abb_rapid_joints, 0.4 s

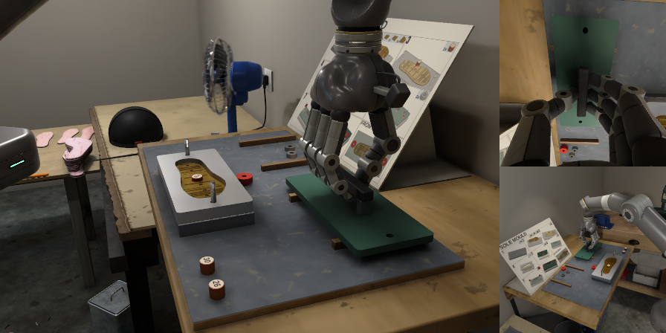R joints -20 50 -20 57 -11 90 120, 755 119 74, 0 0 -100, -81 -58 0, 11, tips 0 -19 175, 30 16 178, 0 16 178, -30 16 178. Torso joints 688. Base. Camera 821 -501 332, -31 88 -36, 95 32 -3
MoveAbsJ [-19.5,50.1,-20.3,57.0,-10.6,90.0,119.9], vmax, fine, tool0;
g_MoveTo 11.4;
Set_thumb [0.0,-18.6,174.9];
Set_index [30.3,16.1,177.9];
Set_middle [0.0,16.1,177.9];
Set_ring [-30.3,16.1,177.6];
Set_torso [688.0];
Set_base [0.0,0.0,0.0];

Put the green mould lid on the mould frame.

MoveAbsJ [-21.7,43.6,-21.8,60.5,-13.8,94.7,118.5], vmax, fine, tool0;
g_MoveTo 0.0;
Set_thumb [0.0,15.6,155.5];
Set_index [30.3,-3.8,169.8];
Set_middle [0.0,-3.8,169.8];
Set_ring [-30.3,-2.8,169.6];
